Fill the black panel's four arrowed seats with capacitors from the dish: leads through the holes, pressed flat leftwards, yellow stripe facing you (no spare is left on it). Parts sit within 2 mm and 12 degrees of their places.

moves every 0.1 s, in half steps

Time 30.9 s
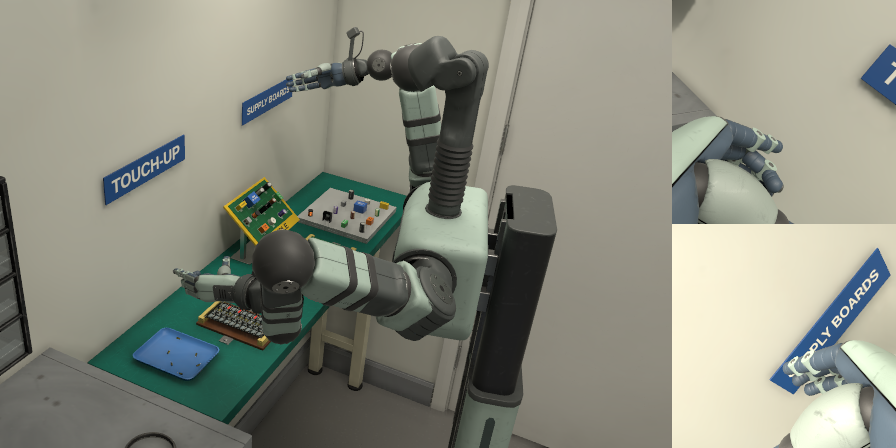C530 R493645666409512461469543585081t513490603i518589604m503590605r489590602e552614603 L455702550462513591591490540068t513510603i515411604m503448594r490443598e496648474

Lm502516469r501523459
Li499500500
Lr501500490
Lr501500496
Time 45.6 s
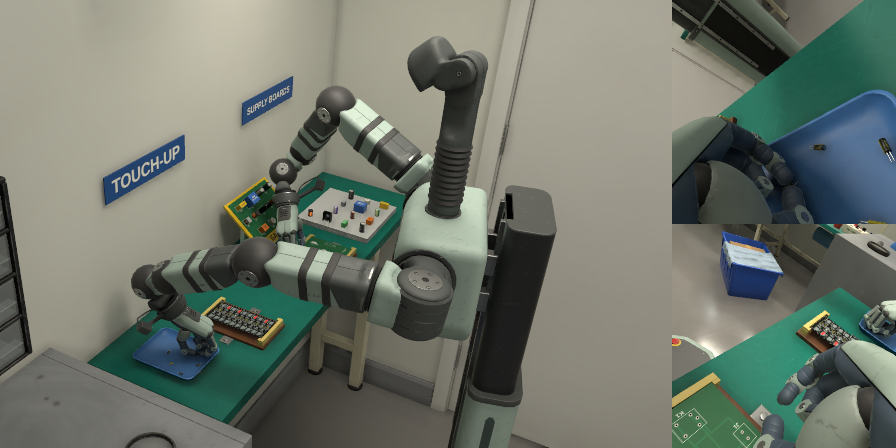C530 R503745636540591490476500403004t515527590i515552591m505537562r492534556e518651642 L451764557500600500400500499000t515469590i516452591m505464563r492466555e483684527

Lt500497500
Lt500497500i500504500
Lt500500499i500501499
Lt500499498i500502498m500500498r500500498
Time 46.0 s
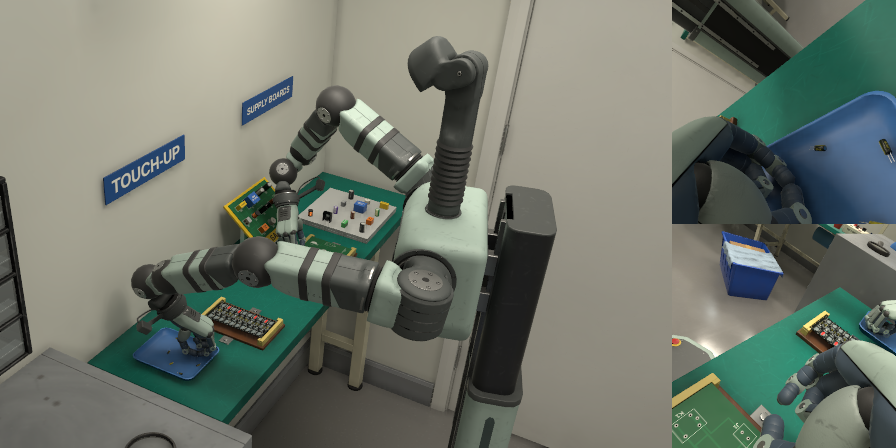C530 R503745636540591490476500403004t515527590i515552591m505537562r492534556e518651642 L451764557500600500400500499000t515467591i516455592m506464563r492466555e483684527

Lm500500497
Lt500497499i500503499r500500497
Lm500500497
Lr500500498
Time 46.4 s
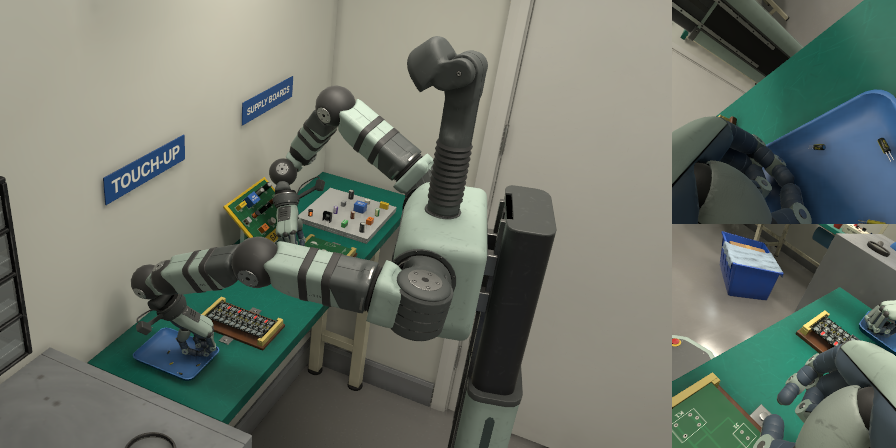C530 R503745636540591490476500403004t515527590i515552591m505537562r492534556e518651642 L451764557500600500400500499000t515467590i516455591m506464560r492466553e483684527

Lm500500498r500499498
Lm500500498
L502498499
L502494499
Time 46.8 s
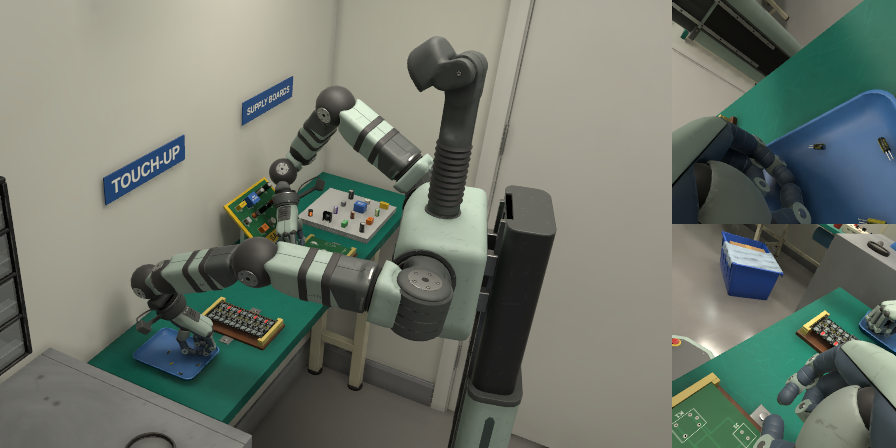C530 R503745636540591490476500403004t515527590i515552591m505537562r492534556e518651642 L451764557500600500400500499000t515467590i516455592m506464557r492465551e483684527

L503486498
L503480498
L503484498
hold
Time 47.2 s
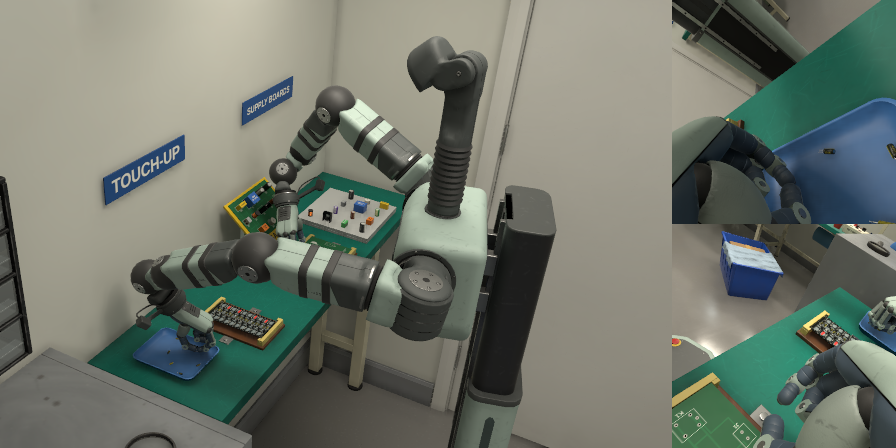C530 R503745636540591490476500403004t515527590i515552591m505537562r492534556e518651642 L451761557500600500400500499000t515467590i516455592m506464557r492465551e483681527

hold
L512484507500494500500
L524472518500486500500
L533466528500476500500
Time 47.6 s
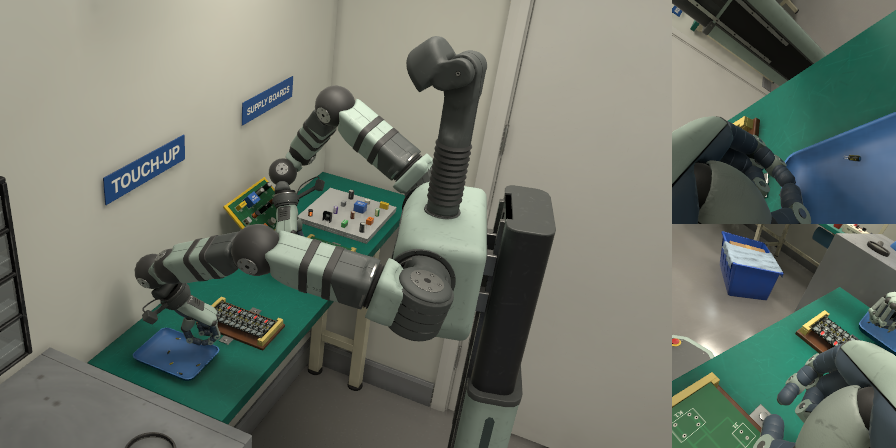C530 R503745636540591490476500403004t515527590i515552591m505537562r492534556e518651642 L453758559500600500400500494000t515467590i516455592m506464557r492465551e483677526

L540468536500468500500
L543468539500464500500
L544472541502464499500
L545474542502464499500t500498499i501504498
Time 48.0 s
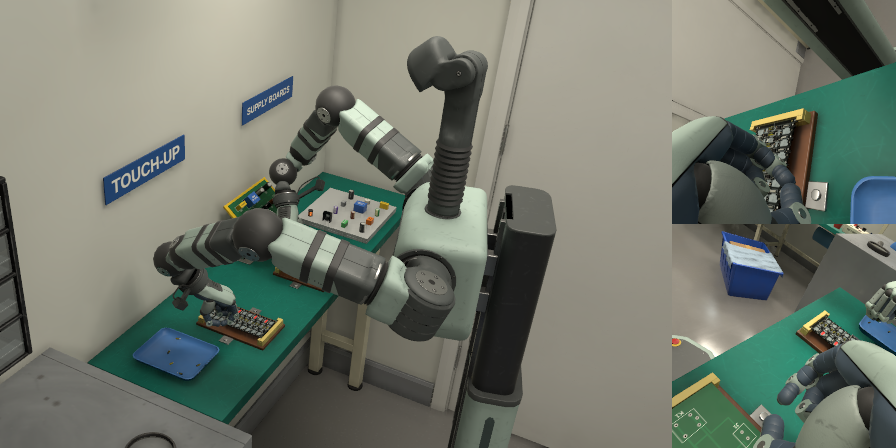C530 R503745636540591490476500403004t515527590i515552591m505537562r492534556e518651642 L463751569500600500406500466000t515467590i516455592m506464557r492465551e484666522

L545478539500466500500
L545486539500466500500
L545492542501464502500
L545496542500464500500
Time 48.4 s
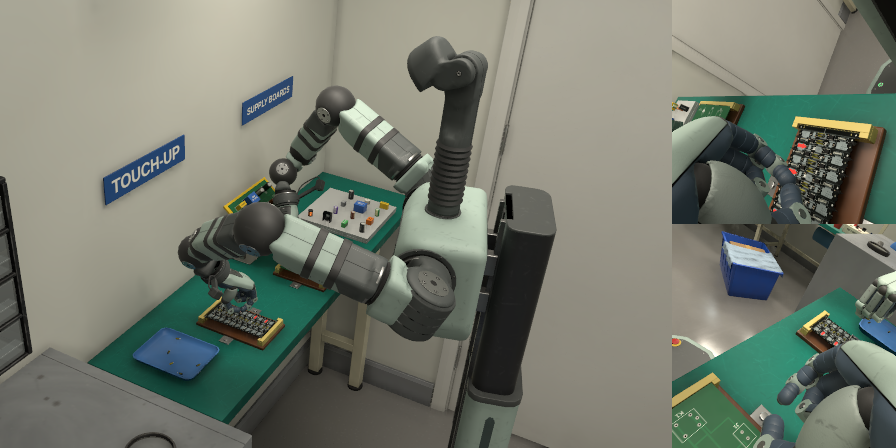C530 R503745636540591490476500403004t515527590i515552591m505537562r492534556e518651642 L471749577500600500417500445000t515467590i516455592m506464557r492465551e485661518

L545498542500464500500
L544502541500466500500e497504488
L544504541501466502500
L544512541503466501500
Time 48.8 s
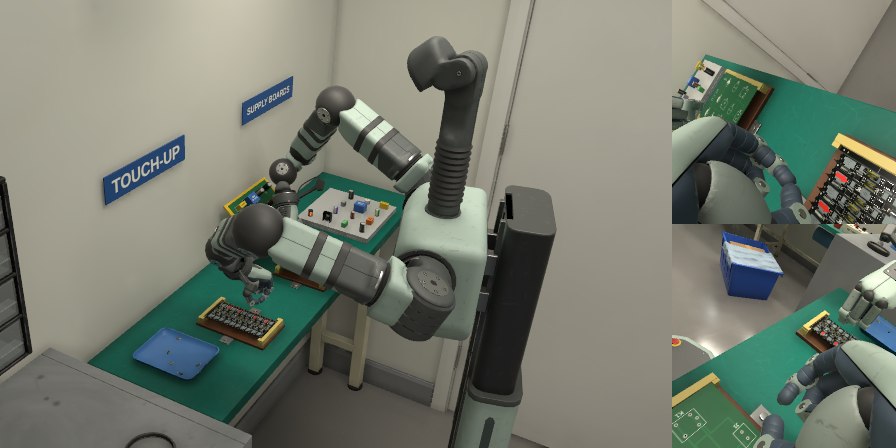C530 R503745636540591490476500403004t515527590i515552591m505537562r492534556e518651642 L481749587500600500434500425000t515467590i516455592m506464557r492465551e484661515

L545518542502464499500
L545524542500464500500
L545528542500464500500
L543530539501466502500
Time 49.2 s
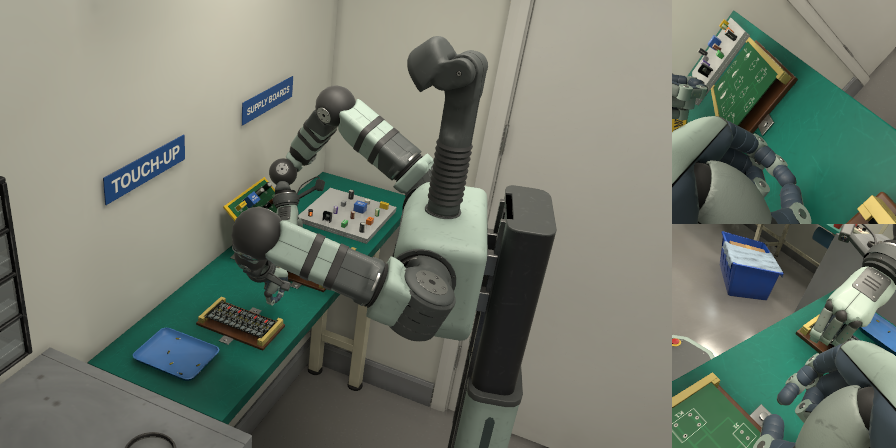C530 R503745636540591490476500403004t515527590i515552591m505537562r492534556e518651642 L490754597501600500457500410000t515467590i516455592m506464557r492465551e484664519

L539530534501468502500
L533530528500474500500
L522530519500484500500
L511518509
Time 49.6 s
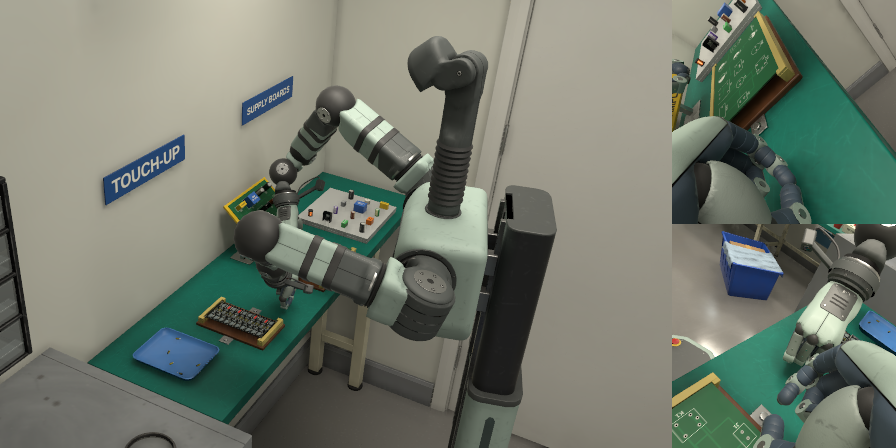C530 R503745636540591490476500403004t515527590i515552591m505537562r492534556e518651642 L497762603501600500475500403000t515467590i516455592m506464557r492465551e484669524

hold
Lt501499500
L503500498
hold
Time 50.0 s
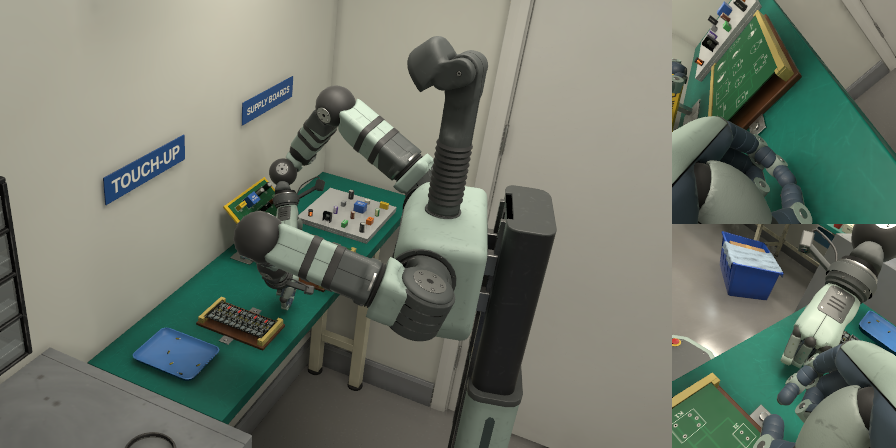C530 R503745636540591490476500403004t515527590i515552591m505537562r492534556e518651642 L497762604500600500475500403000t515467590i516456592m506464557r492465551e484670525

L499502498
L494504499
L494504499
L494504499
